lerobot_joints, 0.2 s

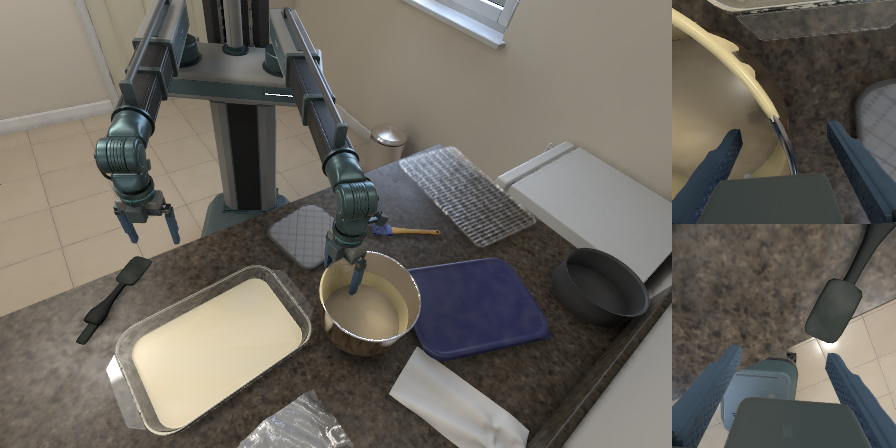R joints -6 109 130 0 -90 6, 688 -109 87, 0 0 -100, 0 -100 0, 80. L joints 11 169 169 -1 -88 -66, 785 316 87, 3 2 -100, -82 -57 -4, 80. Torso joints 747. Camera 1225 186 767, -65 14 -74, 7 99 13
{"right_j1.pos": -5.5, "right_j2.pos": 108.8, "right_j3.pos": 130.2, "right_j4.pos": 0.0, "right_j5.pos": -90.0, "right_j6.pos": 5.5, "right_grip.pos": 100, "left_j1.pos": 11.0, "left_j2.pos": 169.0, "left_j3.pos": 169.0, "left_j4.pos": -0.7, "left_j5.pos": -87.7, "left_j6.pos": -66.3, "left_grip.pos": 100, "t1.pos": 747.1}

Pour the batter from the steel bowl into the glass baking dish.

{"right_j1.pos": -5.5, "right_j2.pos": 108.8, "right_j3.pos": 130.1, "right_j4.pos": 0.0, "right_j5.pos": -90.0, "right_j6.pos": 5.5, "right_grip.pos": 100, "left_j1.pos": 11.0, "left_j2.pos": 167.5, "left_j3.pos": 167.5, "left_j4.pos": -0.5, "left_j5.pos": -87.8, "left_j6.pos": -70.7, "left_grip.pos": 50, "t1.pos": 747.1}
